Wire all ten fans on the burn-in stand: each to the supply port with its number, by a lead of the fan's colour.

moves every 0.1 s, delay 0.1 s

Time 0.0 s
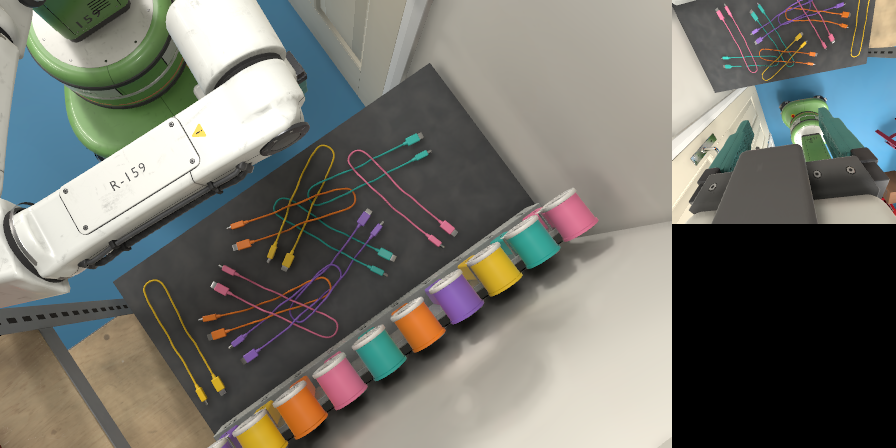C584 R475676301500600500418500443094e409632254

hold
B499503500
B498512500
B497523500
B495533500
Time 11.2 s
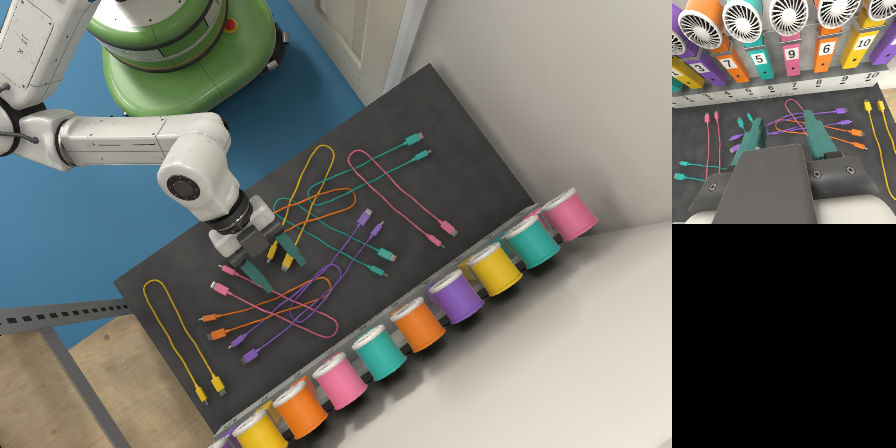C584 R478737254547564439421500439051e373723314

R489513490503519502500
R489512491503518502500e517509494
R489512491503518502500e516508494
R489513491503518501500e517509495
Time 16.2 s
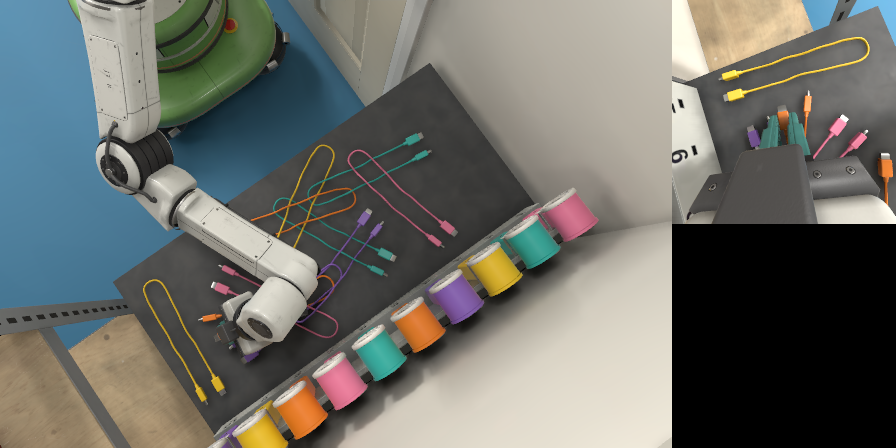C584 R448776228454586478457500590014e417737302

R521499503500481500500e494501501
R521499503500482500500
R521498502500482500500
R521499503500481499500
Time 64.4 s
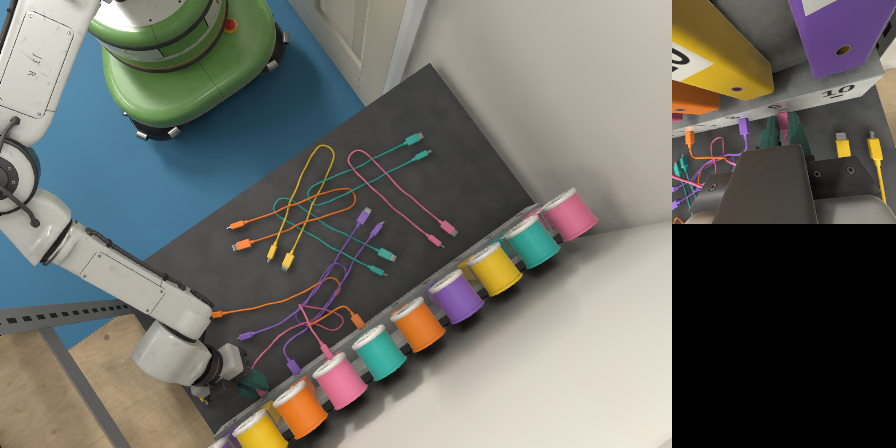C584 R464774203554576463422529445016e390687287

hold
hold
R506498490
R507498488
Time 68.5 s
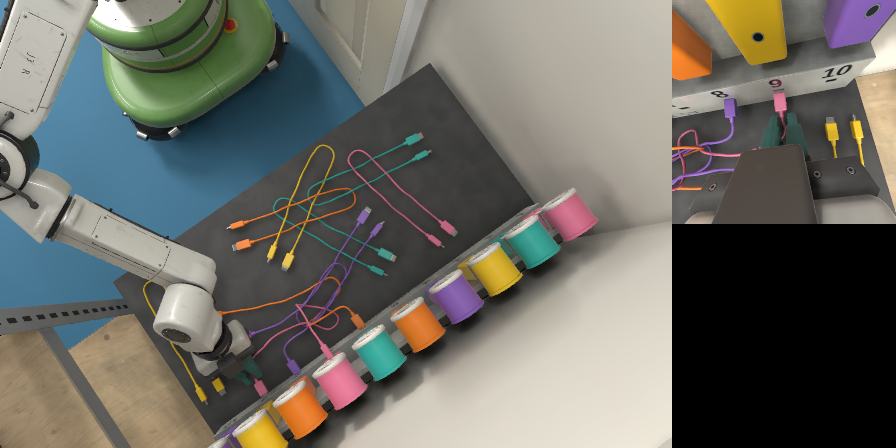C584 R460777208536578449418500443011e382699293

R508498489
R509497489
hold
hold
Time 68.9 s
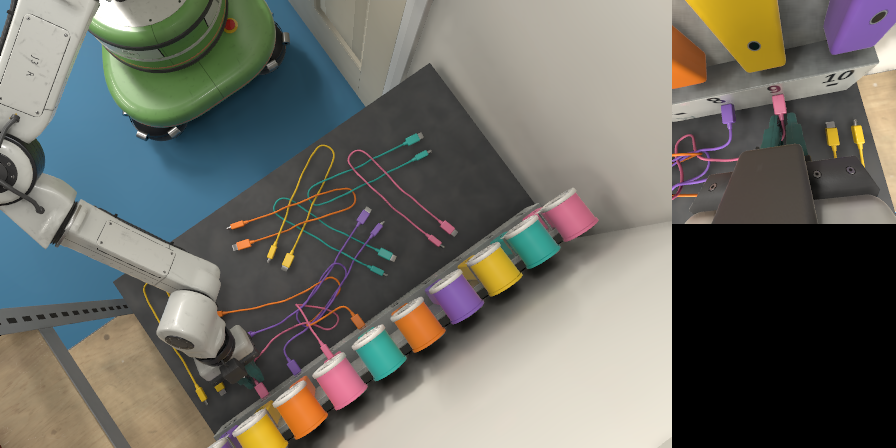C584 R461778206535579450418500443011e385698292

hold
R503496498
R499496503
R498499504
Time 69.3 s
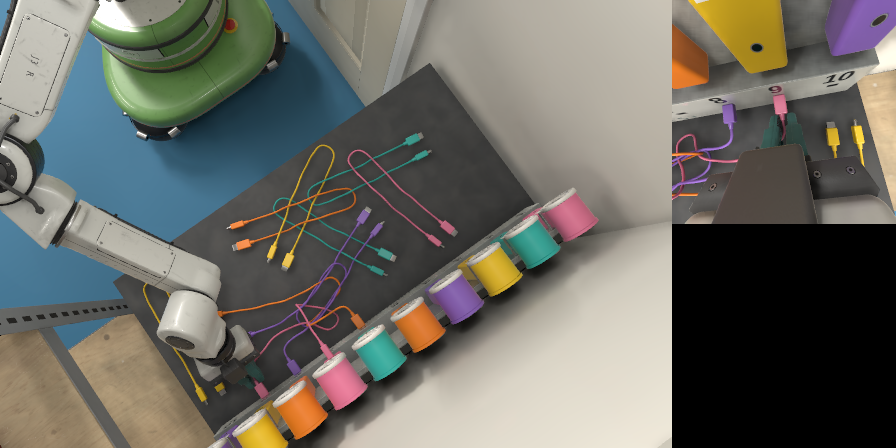C584 R461777207535579450418500443011e384698292

hold
hold
hold
hold
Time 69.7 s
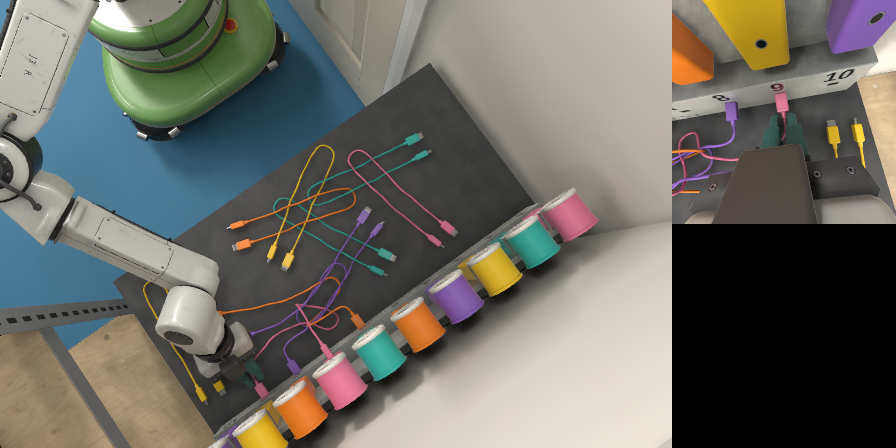C584 R461777207536578449418500443011e383699293

hold
R499500501
hold
hold
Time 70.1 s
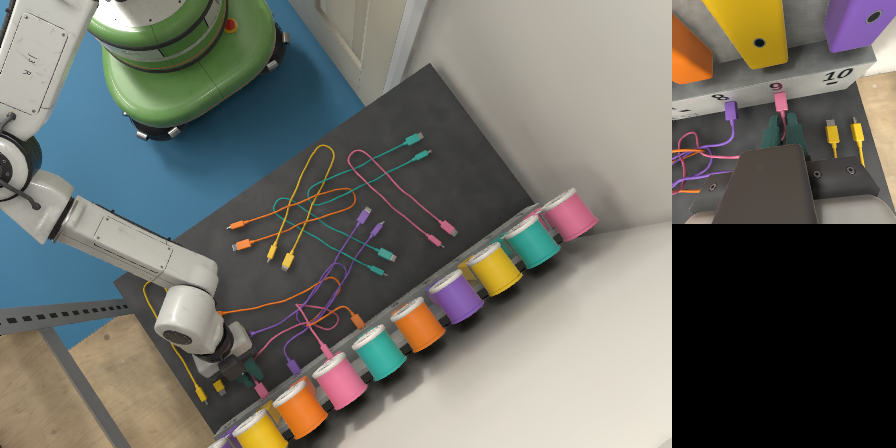C584 R461777208536578449418500443011e383700293

hold
R499500500500500500510
hold
hold
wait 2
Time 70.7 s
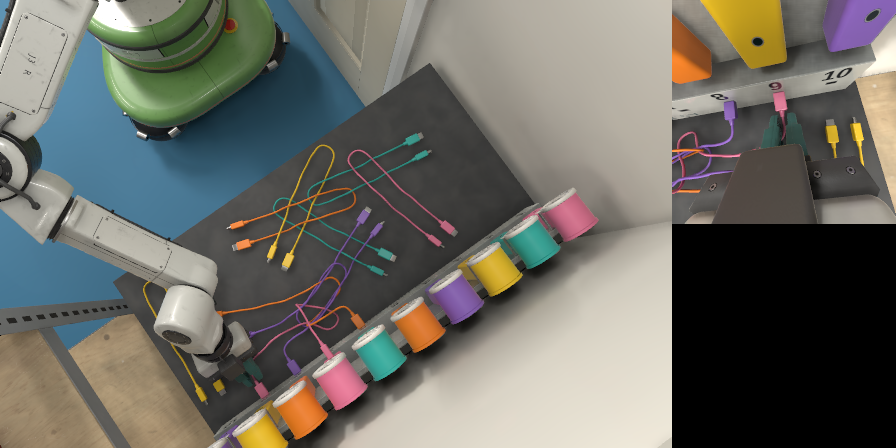C584 R461777208536578449418500443013e382700293

hold
R498492504e496493500
R494480510500502501500e487486504
R492477513501507501500e485491507
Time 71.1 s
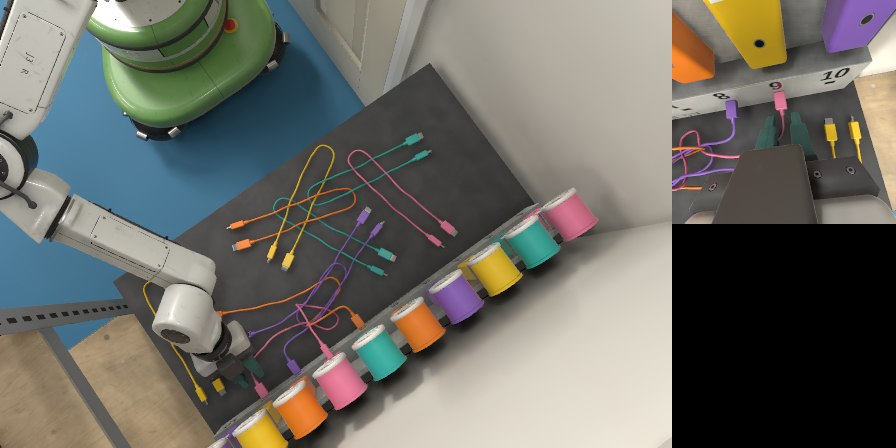C584 R460775209535578448418500443021e382699293

R493484510501513500500e491501506
R495493508501517500500
R495497507501518501500
R495499507501519501500
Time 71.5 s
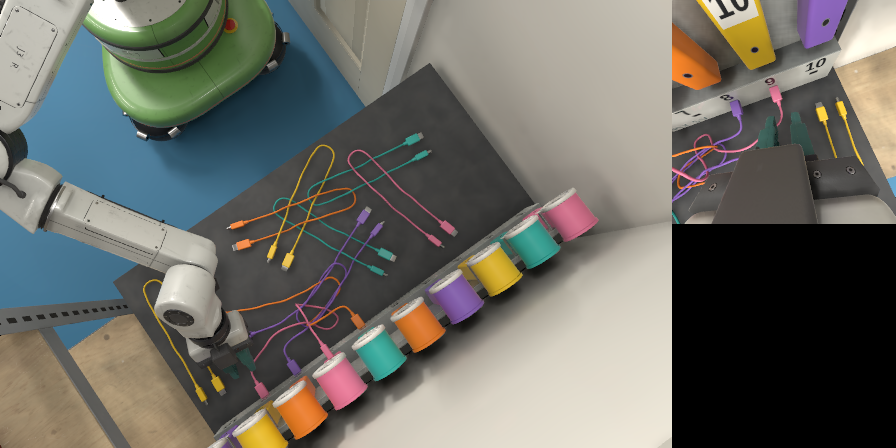C584 R457769213524579444408500461021e377698296

R496501506501519500500
R496502507501518500500
R495501507501518500500e509508497
R495501507502518500500
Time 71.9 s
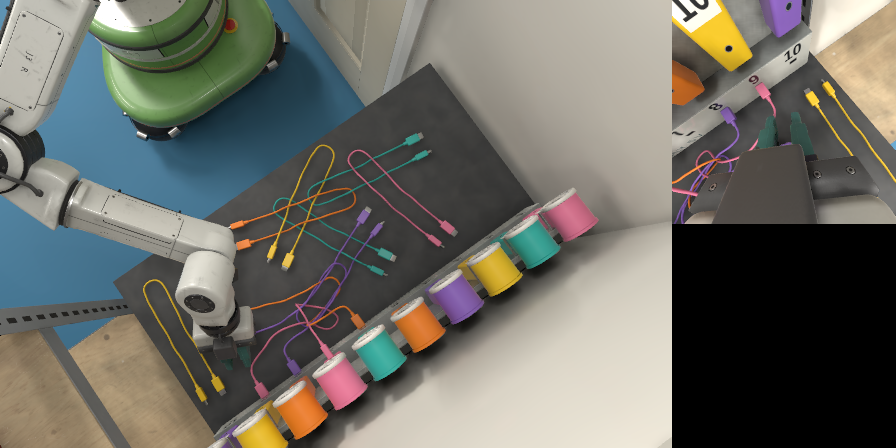C584 R455769216508580441401500488021e380705297

R495501507502518501500
R495501508501518501500
R496501508501518500500
R496501508501518500500e512507497
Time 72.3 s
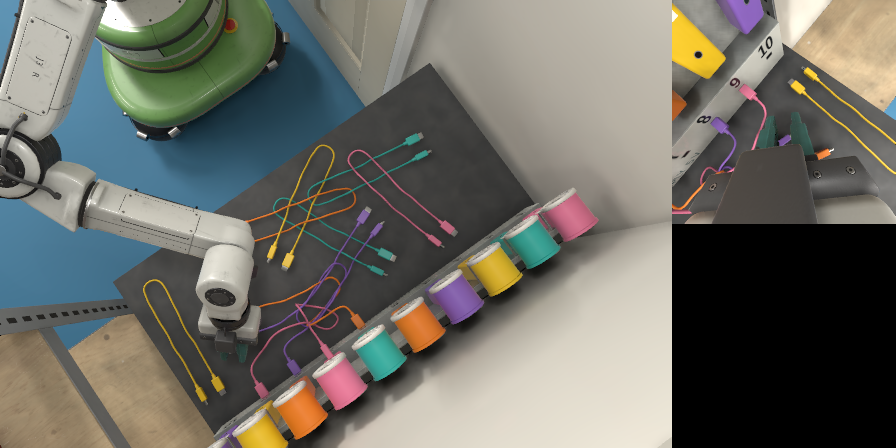C584 R453770219491581443401500515021e384708295

R495501508501518500500e513506496
R495501508501518500500e512507497
R495502508502518499500e513508497
R496501508501518499500e513508498
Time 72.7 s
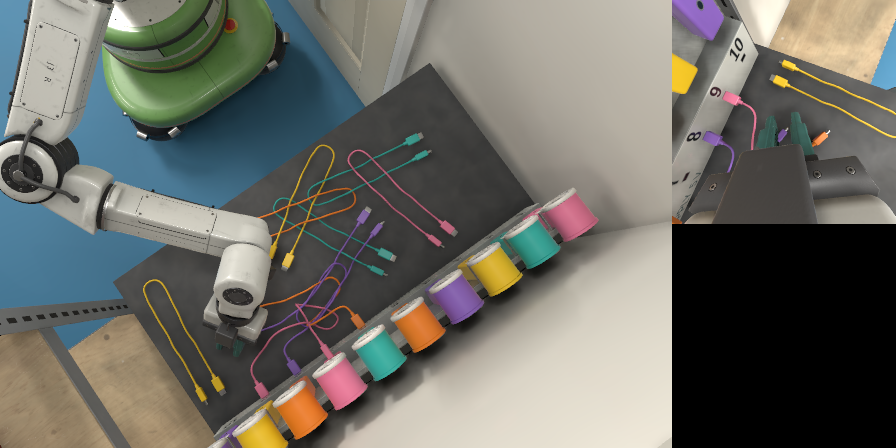C584 R451770223477583449409500541021e389712294

R495501508501518500500e513508498
R495501509501518500500e512508498
R495501509501518499500e512508499
R496501508501518499500e512507499
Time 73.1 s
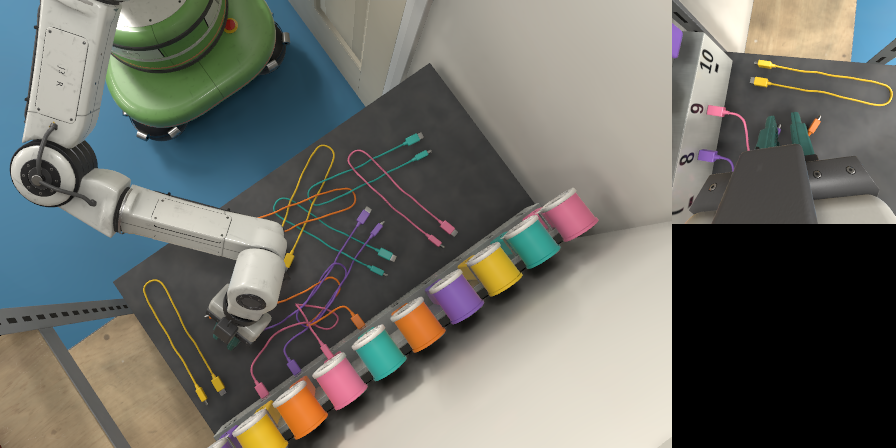C584 R449771226465584458423500564021e395715293

R496502509501518499500e512507499
R495501509501518499500
R495500509501518499500
R496501509501518499500e510505499
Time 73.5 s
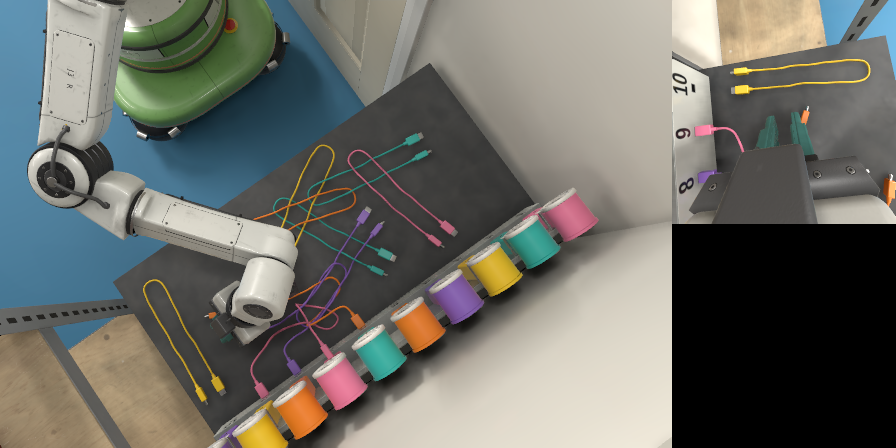C584 R447772230457585470443500582021e399719293

R496501509501518499500e507497496
R496501509500518499500e504492494
R496501509500518499500e503491494
R496504508501517499500e504496496
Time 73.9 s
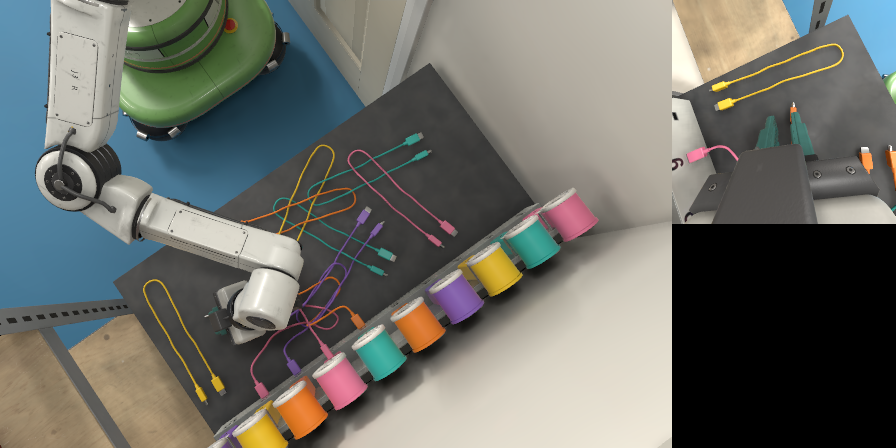C584 R445772234452586483467500595021e402718292

R497508507501514499500e505503500
R499509505500509499500e504506502
R500505503
R500501501500501500500
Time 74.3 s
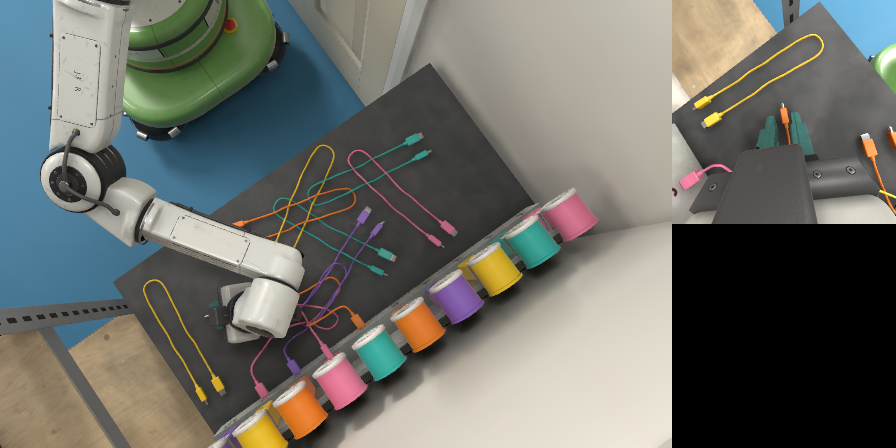C584 R444775236451587493485500599021e404719292

hold
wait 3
R500499499
hold
hold
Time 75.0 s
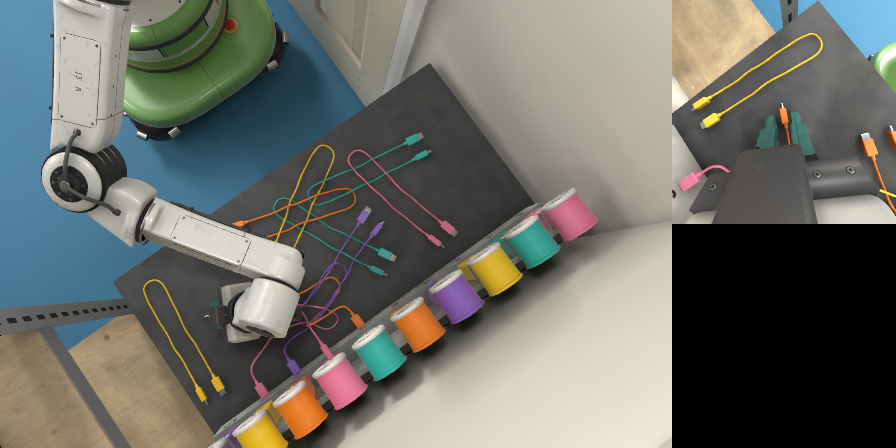C584 R444775236450587493485500599021e404719292

hold
R498506500
R497513499500499500500
R496517499
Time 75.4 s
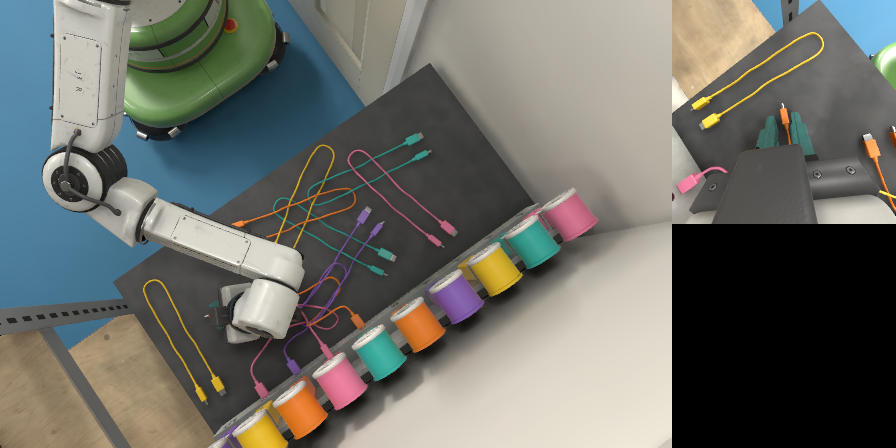C584 R443777236451587493485500599021e405719292

R496515500500499500500
R497509500
hold
hold
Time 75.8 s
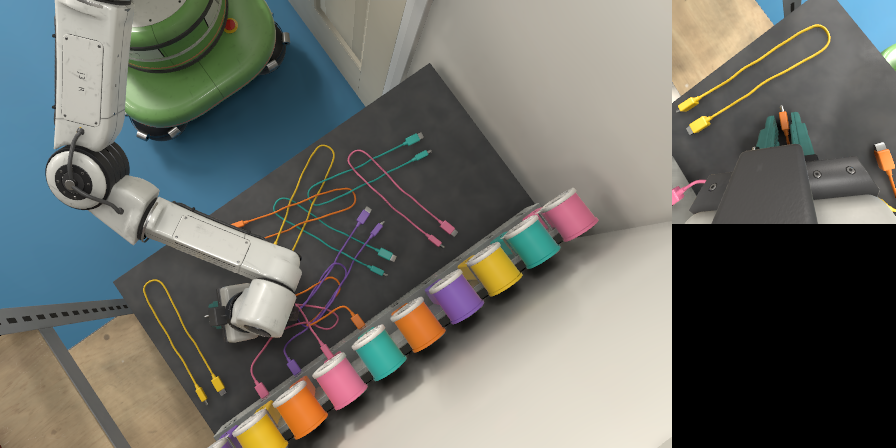C584 R442782236451587492484500599021e405721293

hold
R500500500500499500479
hold
hold
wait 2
